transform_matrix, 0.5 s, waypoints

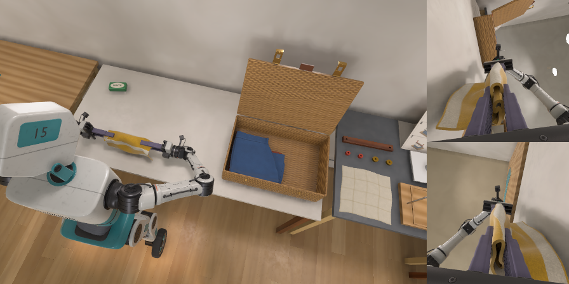R 403 -102 124, 3 100 0, 2 -1 -100, 17. L 410 77 123, -3 -100 0, -2 0 100, 18. Base. Camera -125 -568 1412, 43 7 -90, 21 -98 3
right matrix: 0.999 0.021 0.028 0.403 -0.028 -0.005 1.000 -0.102 0.021 -1.000 -0.005 0.124; gripper: 0.017
left matrix: 0.999 -0.022 -0.034 0.410 -0.034 -0.001 -0.999 0.077 0.022 1.000 -0.002 0.123; gripper: 0.018
base: 0.000 0.000 0.000

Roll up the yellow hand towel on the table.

right matrix: 0.943 -0.317 0.103 0.413 -0.107 0.005 0.994 -0.103 -0.316 -0.948 -0.030 0.127; gripper: 0.016
left matrix: 0.948 0.316 0.038 0.419 0.046 -0.018 -0.999 0.078 -0.315 0.949 -0.032 0.128; gripper: 0.016
